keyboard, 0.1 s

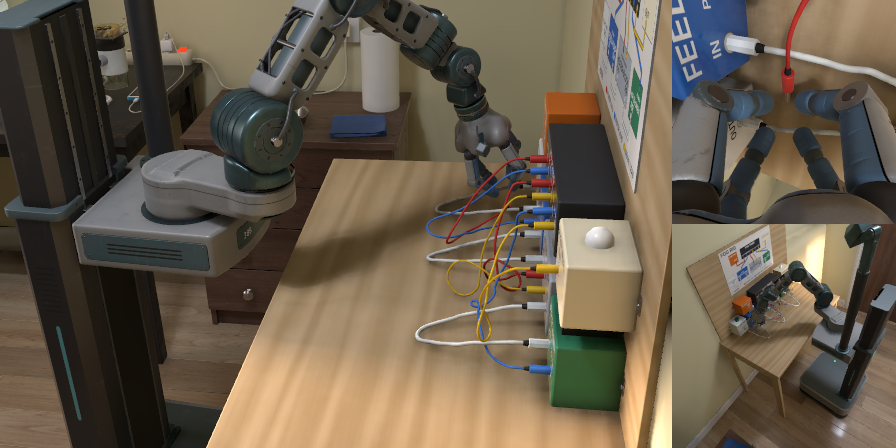R 287 704 1486, 37 92 9, -61 17 78, 34, tips 0 -26 157, 27 0 158, 0 26 158, -26 0 158. Base. Camera 1551, -2 47 88, 100 5 0

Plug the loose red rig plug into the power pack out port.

> f1
